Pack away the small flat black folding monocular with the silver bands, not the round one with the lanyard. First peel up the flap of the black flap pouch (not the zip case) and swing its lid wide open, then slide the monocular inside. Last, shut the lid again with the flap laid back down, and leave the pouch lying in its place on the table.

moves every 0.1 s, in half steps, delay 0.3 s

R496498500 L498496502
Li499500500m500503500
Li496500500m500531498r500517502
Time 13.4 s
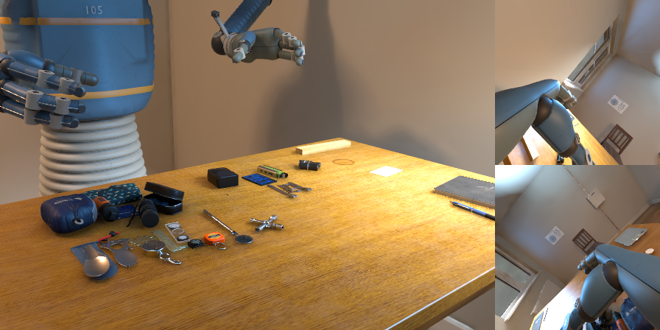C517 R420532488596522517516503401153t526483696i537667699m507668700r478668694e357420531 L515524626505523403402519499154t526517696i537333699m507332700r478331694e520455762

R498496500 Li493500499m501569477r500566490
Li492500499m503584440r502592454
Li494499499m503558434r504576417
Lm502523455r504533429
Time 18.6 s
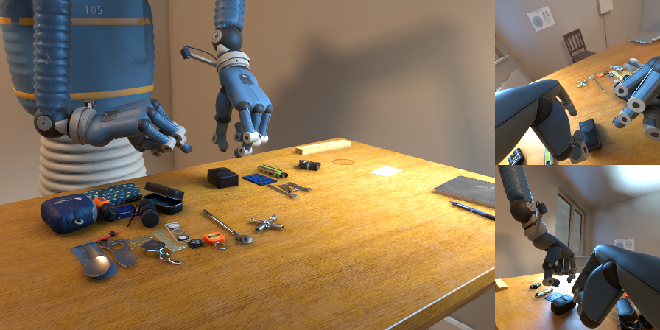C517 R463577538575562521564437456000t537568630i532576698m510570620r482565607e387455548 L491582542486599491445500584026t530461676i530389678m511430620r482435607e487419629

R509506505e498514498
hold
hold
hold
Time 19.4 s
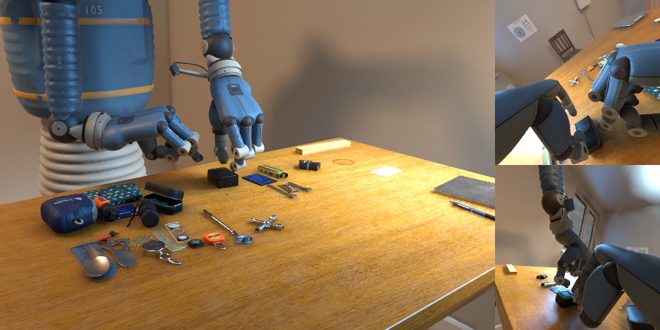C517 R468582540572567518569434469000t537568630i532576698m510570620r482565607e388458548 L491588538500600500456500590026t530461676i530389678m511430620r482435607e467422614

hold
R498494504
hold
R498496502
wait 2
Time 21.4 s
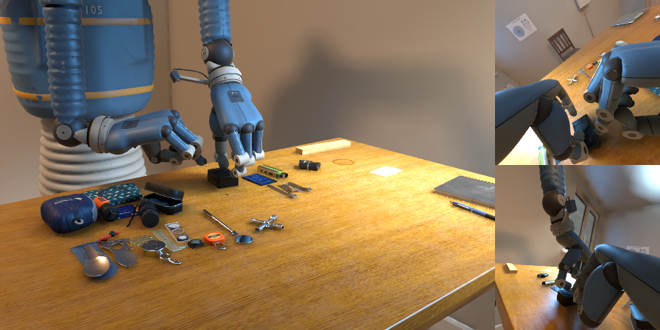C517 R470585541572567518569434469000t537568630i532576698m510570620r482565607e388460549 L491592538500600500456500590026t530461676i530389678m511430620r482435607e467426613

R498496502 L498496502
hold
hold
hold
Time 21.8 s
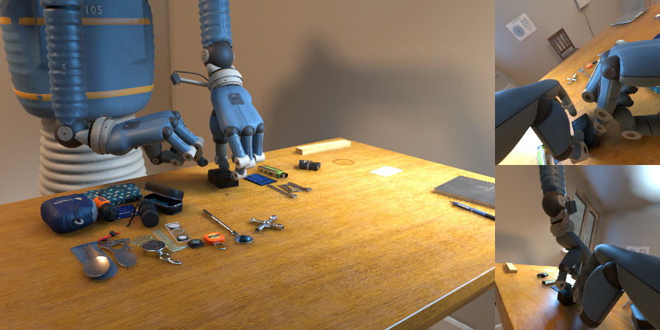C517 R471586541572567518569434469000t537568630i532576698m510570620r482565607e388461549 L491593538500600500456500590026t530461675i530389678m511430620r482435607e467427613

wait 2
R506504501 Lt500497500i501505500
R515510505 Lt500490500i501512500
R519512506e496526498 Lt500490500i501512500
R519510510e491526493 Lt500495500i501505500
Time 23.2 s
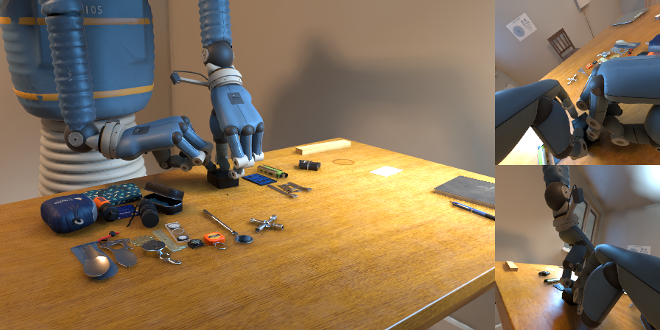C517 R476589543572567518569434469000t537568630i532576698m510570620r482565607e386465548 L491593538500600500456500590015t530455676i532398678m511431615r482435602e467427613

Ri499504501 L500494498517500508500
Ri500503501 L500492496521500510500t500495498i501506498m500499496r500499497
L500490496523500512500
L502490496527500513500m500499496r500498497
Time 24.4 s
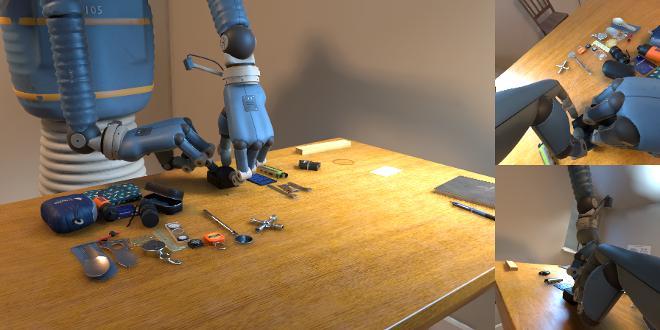C517 R477590543572567518569434469000t537570629i532577698m510570620r482565607e387466548 L491591537481591537461458582016t530455676i532398679m511429606r481433594e461437608

hold
hold
hold
hold
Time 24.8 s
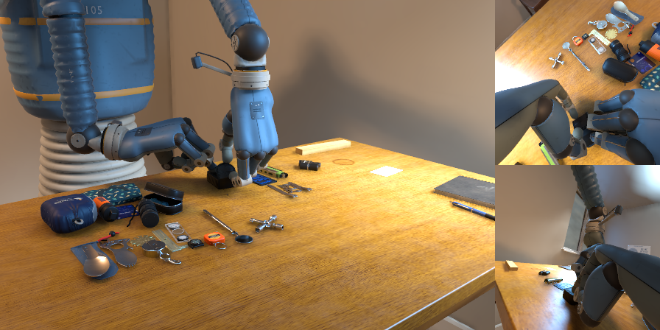C517 R477590543572567518569434469000t537570629i532577698m510570620r482565607e387466548 L491589536474581553464441572015t529455676i532399679m511429607r481434595e462453607

Lt501497499i500502499m500500501r500500501
Lt500499500i500501500m500500501
Lt500501500i500499500m500500499r500500499
Lt500502500i500497500m500500499r500500499
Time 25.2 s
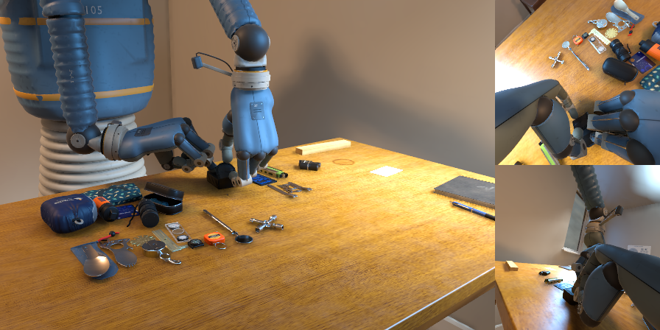C517 R477590543572567518569434469000t537570629i532577698m510570620r482565607e387466548 L491589537474581553464441573015t529455676i532399679m511429607r481434595e462453607

Lt500504500i500496500
Lt500505500i499495500
Lt500505500i499492500m500501506r500501505
L498494504t500503500i499494500m500501509r500502508
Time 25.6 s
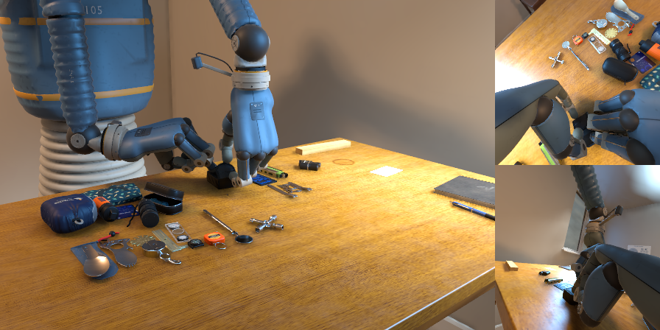C517 R477590543572567518569434469000t537570629i532577698m510570620r482565607e387466548 L491590537474581553464441573017t529456676i532398679m511429607r481434595e462453607

Lm500500509r500501508
Lm500500506r500500506
L498496504498500498500
L497492506489500495500
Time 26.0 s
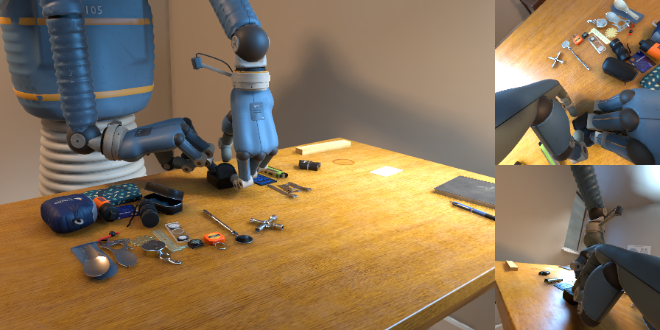C517 R477590543572567518569434469000t537570629i532577698m510570620r482565607e387466548 L491590537474581553464441573026t529461676i531390679m511430613r481435600e462453607

Ri499502500 L493488509481500492500m499500501r500500501
Ri499503500 L489484513473500487500
Ri499503500 L490484517466500483500m500500501
Ri499504501 L488490521462500482500
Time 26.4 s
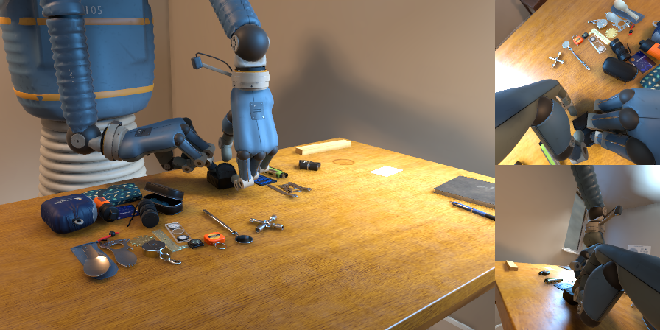C517 R477590543572567518569434469000t537570629i532577698m510570620r482565607e387466548 L492590537475582552464442573026t529462676i531389679m511430619r481435606e462451607

Ri499505501 L490494523460500480500
L490502521460500480500
Ri499505501 L494508517460500482500
L497514508466500485500
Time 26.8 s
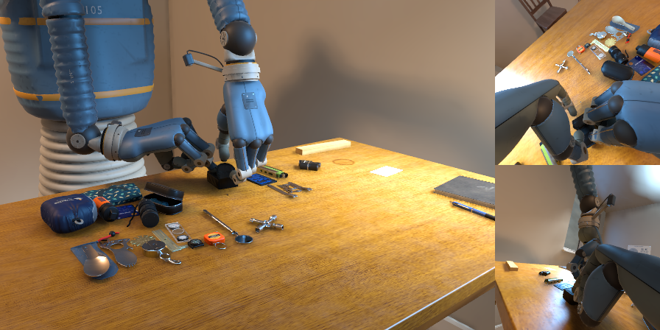C517 R477590543572567518569434469000t537570629i532578699m510570620r482565607e386466548 L491589538482592536460460582026t529462676i531389679m511430620r481435606e459433608

Ri499506501 L503518494483500494500
L510516481500500502500
Ri499506501 L515510468519500510500
Ri499506501 L513500471525500512500
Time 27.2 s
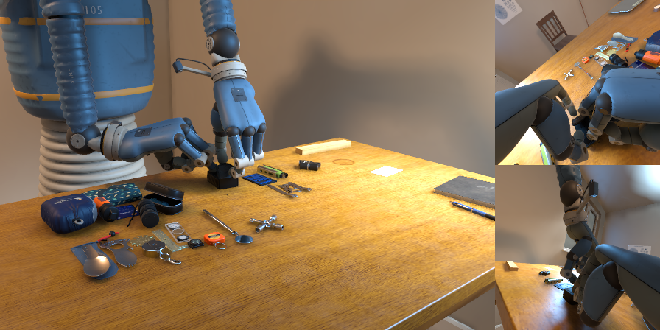C517 R477590543572567518569434469000t537570629i531578699m510570620r482565607e386466548 L490590539494599513457486589026t529462676i531389679m511430620r481435606e463424612

Ri499507501 L506492479519500508500
hold
hold
hold
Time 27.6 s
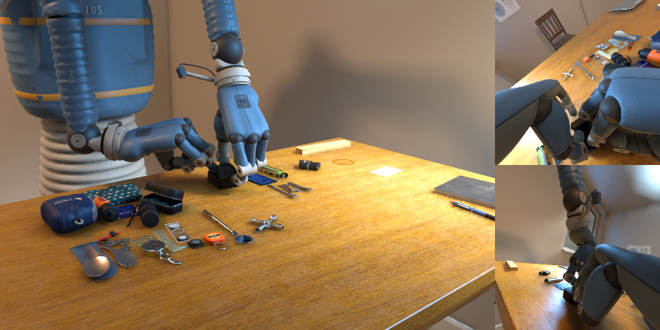C517 R477590543572567518569434469000t537570629i531579699m510570620r482565607e387466548 L492593535490598518457480588026t529462676i531389679m511430620r481435606e463430611

hold
hold
hold
Ri499506501 Lt500494500i500507500
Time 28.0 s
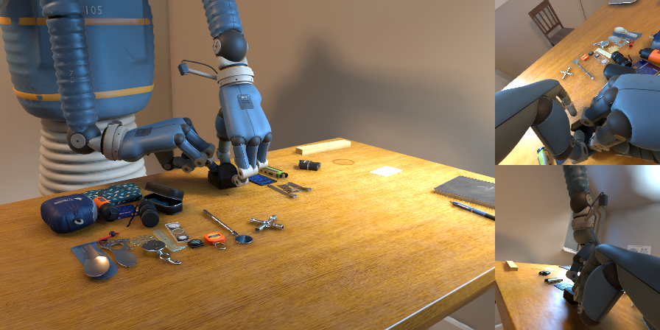C517 R477590543572567518569434469000t537570629i531580699m510570620r482565607e387466548 L492592535489597522458475587026t529462676i531389679m511430620r481435606e461431609

Lt500489500i501512500
Li501512500
Lt500500499i500501499
Ri499506501 Lt500499499i500501499m500500498r500500499
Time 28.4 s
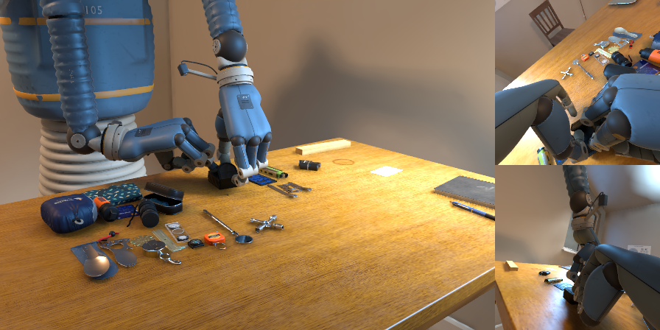C517 R477590543572567518569434469000t537570629i531580699m510570620r482565607e387466548 L492592535489597522458476587021t529459676i531393679m511430620r481435606e461431609

Lt500498500i500504500m500499500r501500500
Li500504500
Lt500495500i500504500m500500501r500500501
hold
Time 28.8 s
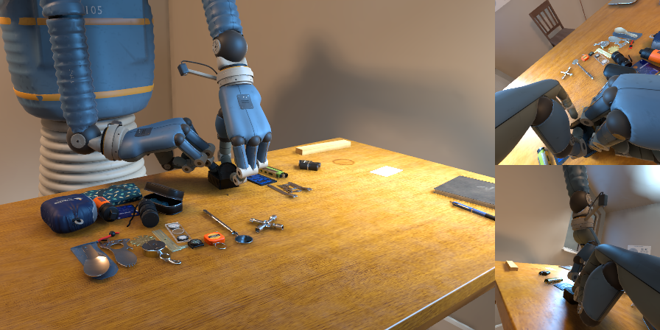C517 R477590543572567518569434469000t537570629i531580699m510570620r482565607e387466548 L492592535489597522458476587012t529453676i532400678m511430619r481435606e461431609

Lt500496500
Lt500502500
Lt500500499i500503499m500500499r500500499
Lt501497498i501505498m500501495r500500495
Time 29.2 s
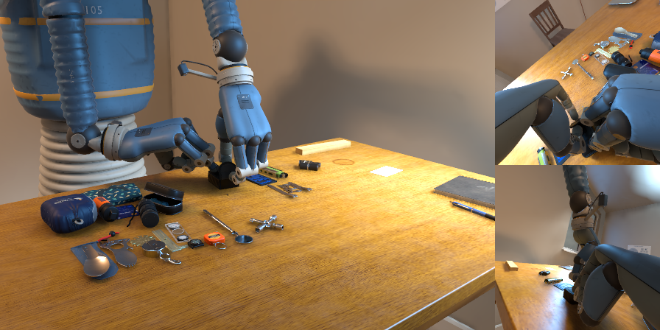C517 R477590543572567518569434469000t537570629i531580699m510570620r482565607e387466548 L492592535489597522458476587005t529447676i532404678m511430620r481435607e461431609

Ri499507501 Lt501495499i501506498
Li501503499m500501495r500500495
Li500501500m500500495r500500495
Li500500501m500500495
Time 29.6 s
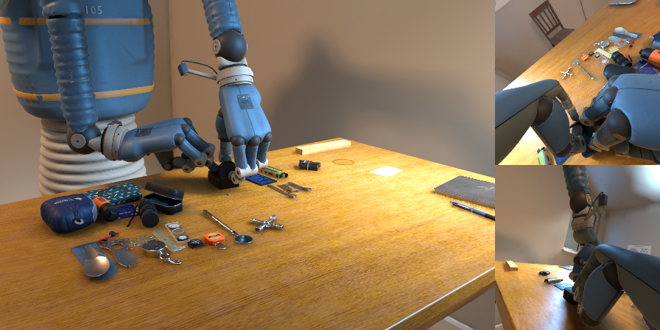C517 R477590543572567518569434469000t537570629i531580699m510570620r482565607e387466548 L492592535489597522458476587001t530446675i533408677m511431616r481435603e461431609

Lt500501501m500500495r500499496
Ri499506501 Lm500499497r500498498
Lt499501501i499496501m499499510r500501509
L498498500t499502501i499494501r500501509
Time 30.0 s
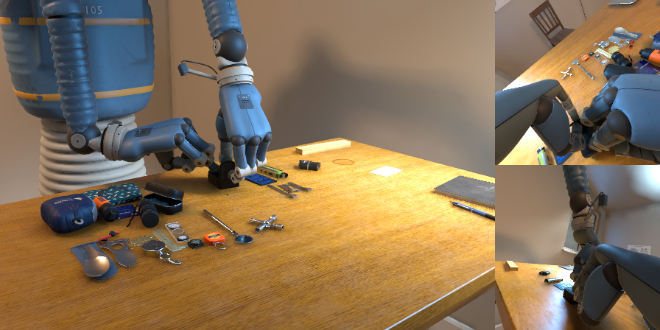C517 R477590543572567518569434469000t537570629i531580699m510570620r482565607e387466548 L492592535489597522457476587000t530444675i533409677m511431610r481435598e461431609

L501496490496500498500t499510501i498487501r500501508
L508492475489500495500t500516502i498485500m500499503
L512490465485500493500i498487499
L514492460483500492500t500508501
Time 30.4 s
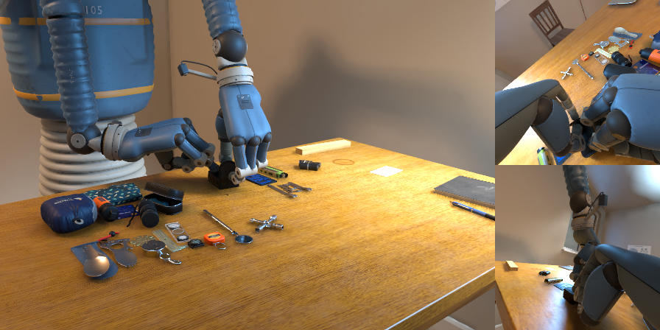C517 R477590543572567518569434469000t537570629i531580699m510570620r482565607e387466548 L492592534489597522458476587003t529446676i532404679m510430618r482435605e461431609

L516496458483500492500i500498500
L516498460481500492500t500501499
L518502460483500492500t500499498
L518504462485500493500
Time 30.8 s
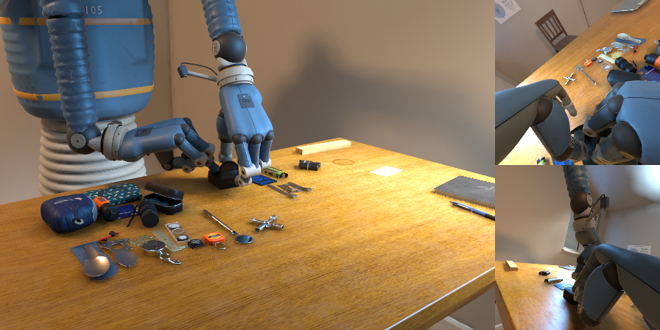C517 R477590543572567518569434469000t537570629i531580699m510570620r482565607e387466548 L495592527493599513457485589027t529462678i530389678m510430620r482435606e462433609

Ri499505501 L518506460487500495500
L516508462
L515510468492500497500
L512512477494498497500
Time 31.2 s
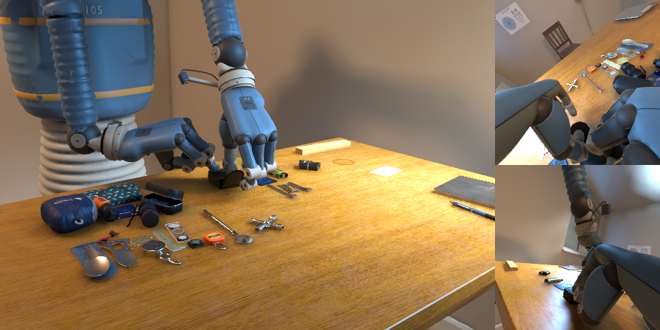C517 R477590543572567518569434469000t537570629i531580699m510570620r482565607e387466548 L498593520497600505457494590026t529461676i531389678m510430620r482435606e463437609

L507514487491498495500
L505514491
L500512498494500497500
L500504500
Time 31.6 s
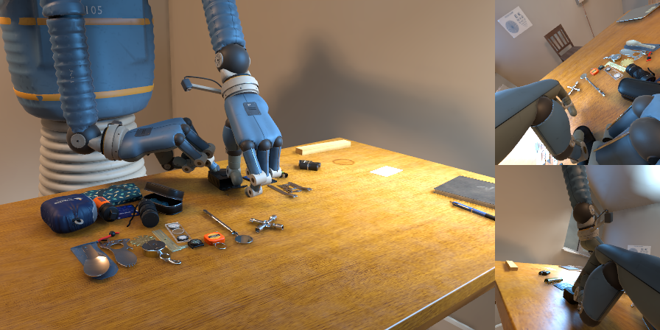C517 R477590543572567518569434469000t537570629i531580699m510570620r482565607e387466548 L500595515498600503456497590026t529461676i531389678m510430620r482435606e464441609

L500486500
L500468502
L500454502
L500450502
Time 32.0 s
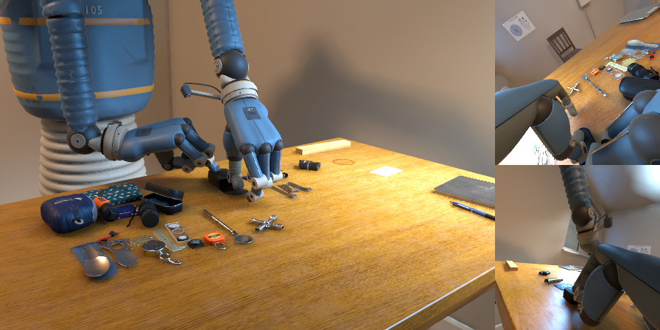C517 R477590543572567518569434469000t537570629i531580699m510570620r482565607e387466548 L501597514500600500456500590026t529461676i531389678m510430620r482435606e464444609

L498462502
L498476502
hold
hold
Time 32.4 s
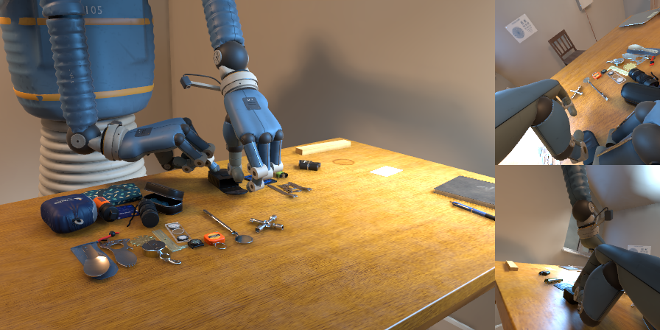C517 R477590543572567518569434469000t537570629i531580699m510570620r482565607e387466548 L501591514500600499456501590026t529461676i531389678m510430620r482435606e464439609

hold
hold
R497492508504514500500 L510482519505514489500
R495488515510528497500 L524468538510528477500
R492484525516544496500i499505501 L547460572511538469500
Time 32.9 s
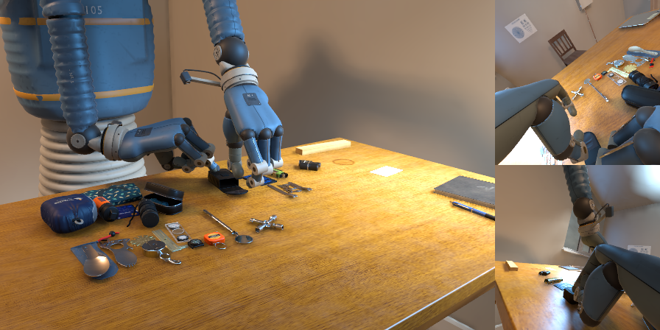C517 R477590543572567518569434469000t537570629i531580699m510570620r482565607e387466548 L501589514500600499456500590026t529461676i531389678m510430620r482435606e464437609

R491484533519554494500i500501500 L564462598511540467500
R492488539519558494500i500499500 L581472620509538469500
R494494543522560496500i500499500 L585480628509534471500
R496500543522560496500i500499500 L590490632507532473500e593476561
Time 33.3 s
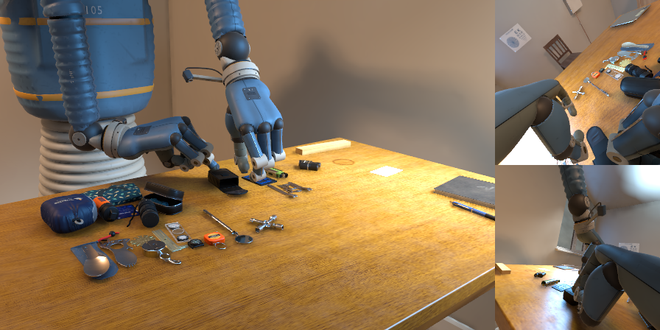C517 R477589545575565510561436454000t537570629i531580699m510570620r482565607e386465548 L506585521513599503470501595026t529461676i531389678m510430620r482435606e466428612

R496506543521562494500 L590496632508530475500
R498510540521562494500 L590500632505532473500
R500514538521562494500 L590504634503532474500
R501514532521560494500 L588514634501536470500
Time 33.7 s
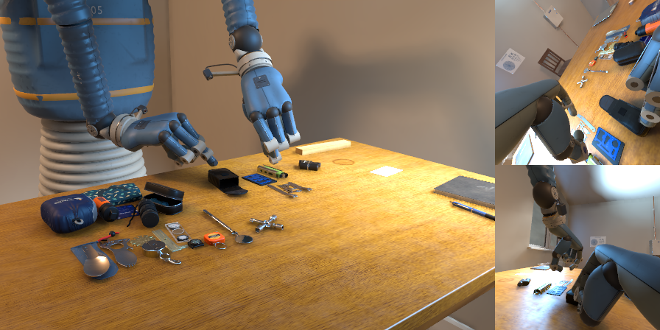C517 R476588549577563493542441431000t537570629i531578699m510570620r482565607e387468549 L519581538529596501488502599026t529461676i531389678m510430620r482435606e474422619

R501516526519560494500 L586522630501538466500
R502514518518552496500 L565530604499538466500
R501512510514542497500 L544534574497534468500
R500506504510526497500 L522526540498522478500
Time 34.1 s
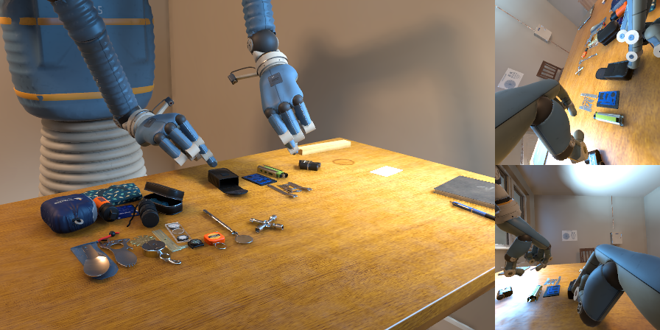C517 R476590554573563474513450414000t537570629i532577699m510570620r482565607e388479553 L535581559544589495507502600026t529461676i531389678m510430620r482435606e489419630

L508514517501512488500
hold
hold
L498496502
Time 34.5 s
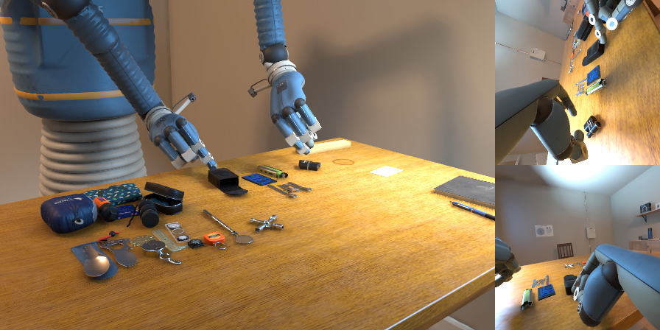C517 R476593556566564461487458410000t537570629i532577699m510570620r482565607e390488559 L545586573558579481529502596026t529461676i531389678m510430620r482435607e497427634

hold
L498496502
hold
R498496498 L494496501
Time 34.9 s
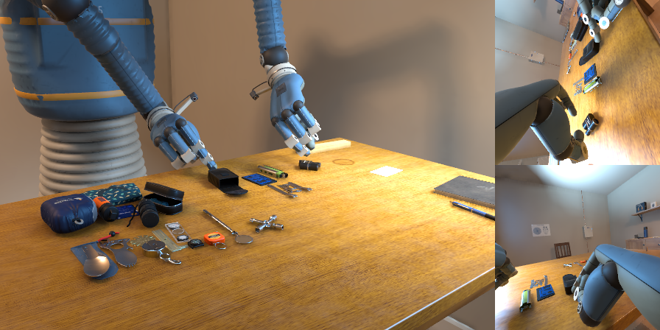C517 R476593556566564461487459410000t537570629i532577699m510570620r482565607e390488559 L545587573558579481530501596026t529461676i531389678m510430620r482435607e497426634

hold
hold
hold
hold
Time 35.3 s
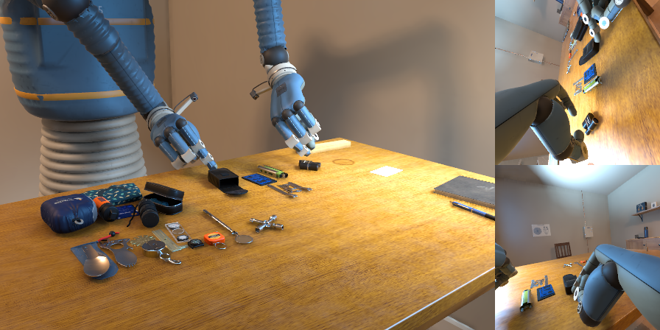C517 R476593556566564461487459410000t537570629i532577699m510570620r482565607e390488559 L545587573558579482530500596026t529461676i531389678m510430620r482435607e497426634

L492512503t499504505i498496506
L486528503500498498500
L486536503t499503504i499497504
L490534501t499501502
L496526500t499503501
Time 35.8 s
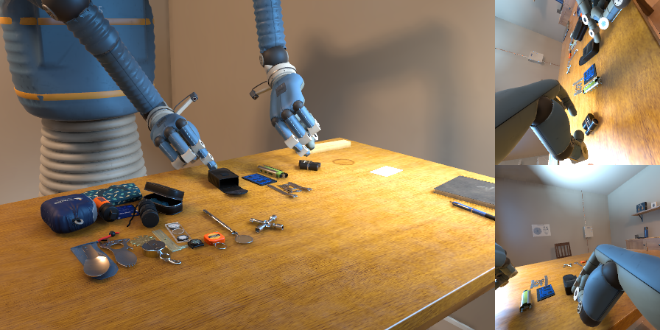C517 R476593556566564461487459410000t537570629i532577699m510570620r482565607e390488559 L545587573558579482529500596028t529462677i530388680m510430620r482435606e497427634

L496524500t501502500
L496516502t501500500
hold
hold
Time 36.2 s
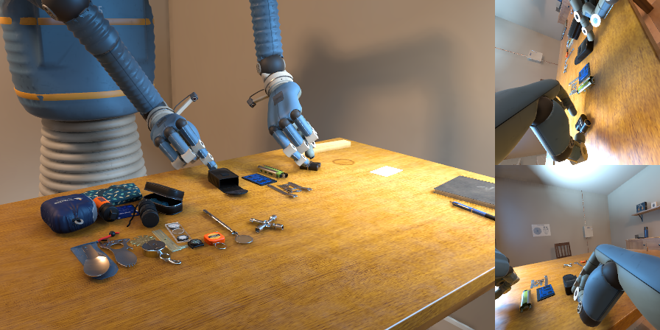C517 R476593556566564461487459410000t537570629i532577699m510570620r482565607e390488559 L544593573559579482529500596033t528465682i529385684m510430620r482435607e496432631

hold
L502502498t500498497i501504494
L506508497t501495494i502505494
L506508497i501504496
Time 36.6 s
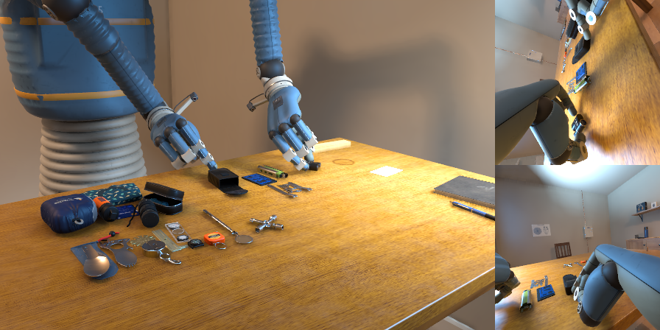C517 R476593556566564461487459410000t537570629i532577699m510570620r482565607e390488559 L544596573559579482529500596033t529465682i529385684m510430620r482435607e496435631

Li500504499
Lt500498499i500505500
Li501505500
Lt500498500i501505500
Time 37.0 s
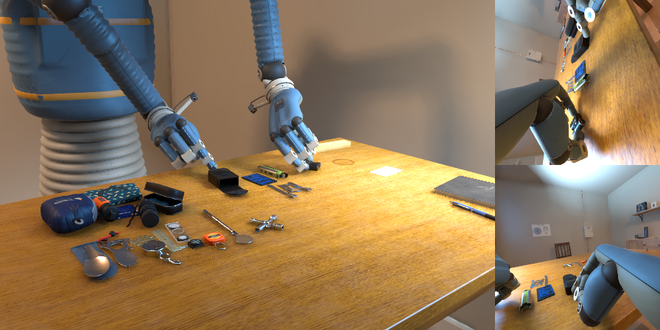C517 R476593556566564461487459410000t537570629i532577699m510570620r482565607e390488559 L545597573559579482529500596025t530461676i530390678m510430620r482435607e497437631

Lt500495500i500500499
Li500502499m500500499r500500499
Lt501493499i501505498m500501495r500500495
Lt501492498i501508497
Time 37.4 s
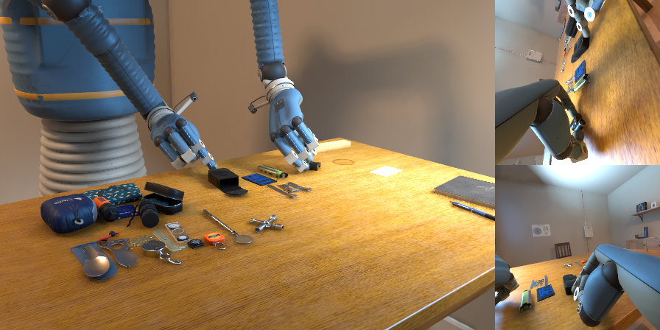C517 R476593556566564461487459410000t537570629i532577699m510570620r482565607e390488559 L545597573559579482529500596021t529458676i531393678m510430620r482435606e497437631

Lm500501495r500500495
Lm500500495r500500495
Lt501492498i501508498m501500495r500499495
L496496500m501500495r500499496
L496496498m500500495r500499496
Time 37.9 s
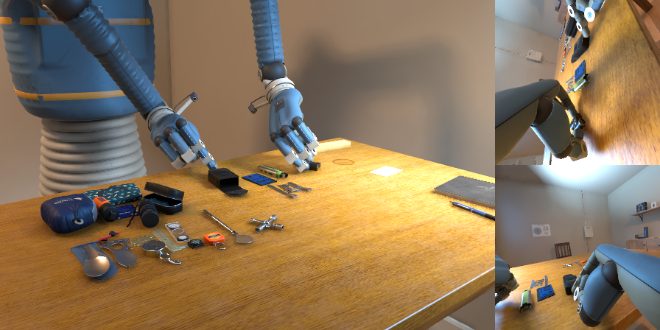C517 R476593556566564461487459410000t537570629i532577699m510570620r482565607e390488559 L545597573559579482529500596019t529457676i531394678m510431614r482435600e497437631

Lm500500495r500499496
Lm500500495r500499496
Lm500499496r500498497
hold
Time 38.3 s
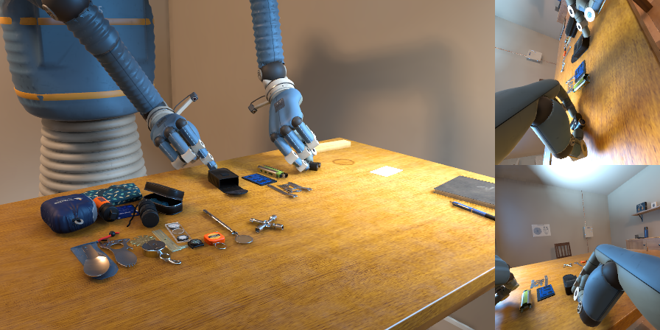C517 R476593556566564461487459410000t537570629i532577699m510570620r482565607e390488559 L545597573559579482529500596018t529457676i531394678m511430608r482434595e497437631

Lm500498498r500498499
R498498498 L491484495500504500500
R500500496 L482462484500508502500
R499502494 L466442465500518504500
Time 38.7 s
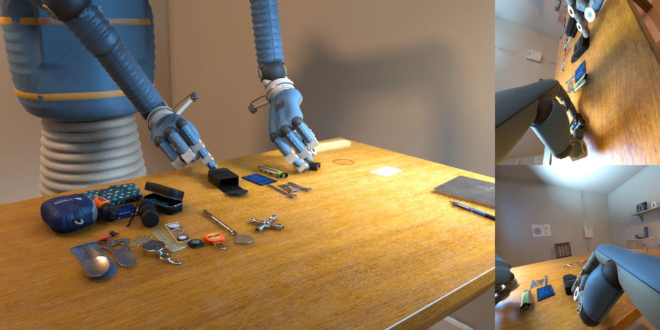C517 R476593556566564461487459410000t537570629i532577699m510570620r482565607e390488559 L545597573559579482529500596019t529457676i531394678m511429602r481432591e497437631

R499502494 L446436443503530506500t501491497i501508497
R500502496 L430444425505538508500t500493498i501505498
L421456414505540510500t500496499i500503499e512482517
L418466410505538508500t499504502i499499503m499502519r500505516
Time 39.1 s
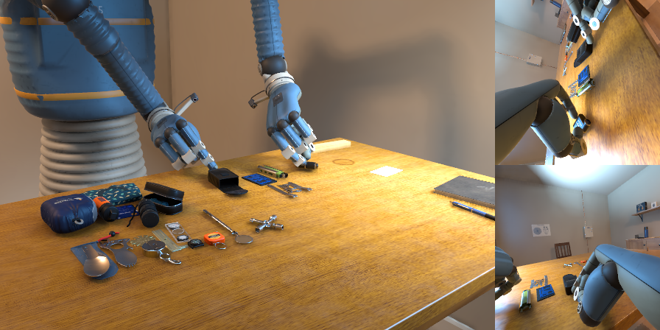C517 R476593555566564461487459410000t537570629i532577699m510570620r482565607e390488559 L542592569557579479534500594011t530451675i532401676m511428601r481431590e496433632

R498496500 L439478436503528508500t499500502i499500503
L464486463t499498502i500502502m500500514
Lt500495501i501504501
Lt500495500i500505500
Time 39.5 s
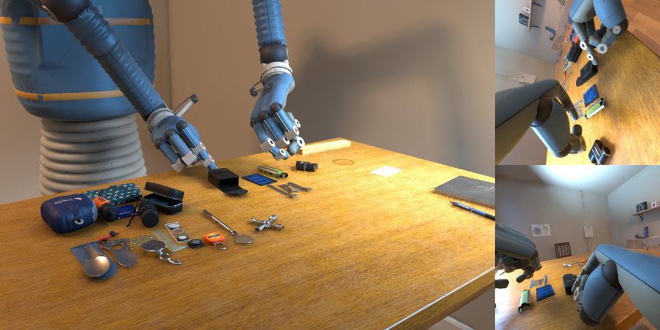C517 R477594554566564461487459410000t537570629i532577699m510570620r482565607e389489559 L527585554547583469556499583006t530449675i532403678m510431616r482436603e495426633

Lt500496500i500505500
L496496500500500500500t500497500i500505500
Lt500497500i501505500
Lt500497500i501505500
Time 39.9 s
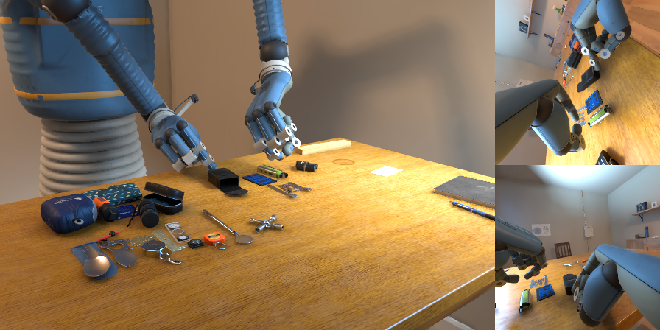C517 R477594555566564461487459410000t537570629i532577699m510570620r482565607e389489559 L526585552545583468558500582000t529443676i533408679m511430620r481436606e496426634

L498496502t500502500i500496500
L503494508500494500500t500511500i498487499
L510492515500488502500t500519500i497479500
L517490526502484502500t499521505i496479504
